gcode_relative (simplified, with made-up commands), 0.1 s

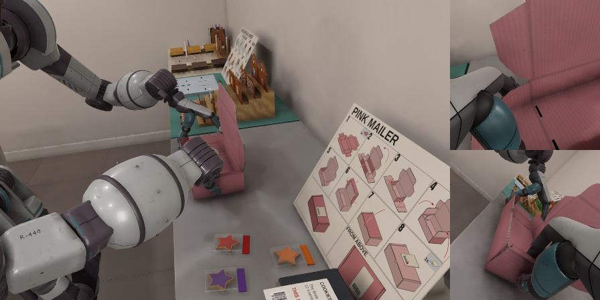R 574 -155 37, 23 28 -93, 9 95 31, 0, tips 21 45 153, 27 69 152, 9 56 79. L 572 114 42, 2 -35 -94, -100 -3 0, 119, tips 21 24 145, 30 -134 151, 6 -134 152. Base. Camera 518 -1003 571, 10 89 -45, 99 -15 -9

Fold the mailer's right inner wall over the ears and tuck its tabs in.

T1 G91 G1 X-0.9 Y0.9 Z-4.3 A-4.0 B0.3 C0.0 S0.0
T1 M100 (thumb) -1.0 -3.0 2.0
T1 M100 (index) -1.0 3.0 2.0
